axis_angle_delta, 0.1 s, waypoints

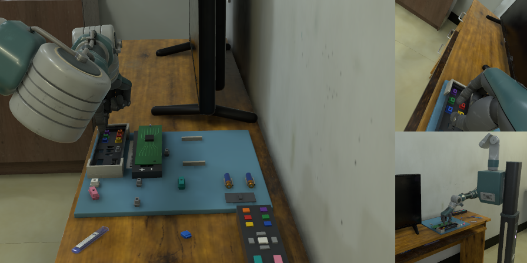R 394 67 65, -3 4 -100, 36 93 3, 6, tips 15 32 124, 15 62 125, 6 44 72, -10 40 64, -22 40 58. Base. Camera 253 -1047 516, 27 88 -39, 95 -30 -1

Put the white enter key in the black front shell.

position: -1.3 -4.9 1.4; rotation: -0.01 -0.04 -1.00 25.5; gripper: 0.6; thumb: 0.0 0.1 0.0; index: 0.0 -0.1 0.0; middle: 0.0 0.0 0.2; ring: 0.0 0.0 0.0; little: 0.0 0.0 0.0
base: 0.0 0.0 0.0
